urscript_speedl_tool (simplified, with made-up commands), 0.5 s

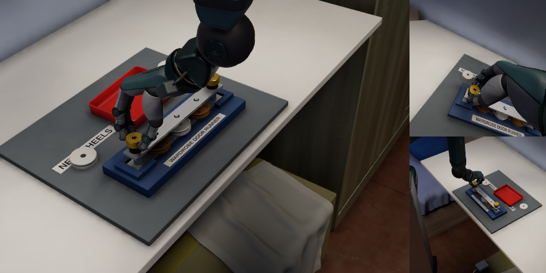R -127 548 644, -24 95 -20, -72 -4 69, 21, tips 16 29 124, 24 65 125, 6 65 125. Base. Camera 639, -2 65 76, 100 3 0

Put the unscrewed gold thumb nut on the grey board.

speedl(in_tool([0.007, 0.000, -0.004, 0.07, -0.79, -1.11]), a=5)
rq_move(239)
set_thumb([0.000, 0.000, 0.000])
set_index([-0.002, -0.002, -0.002])
set_middle([0.001, -0.002, -0.001])
set_base([0.000, 0.000, 0.000])
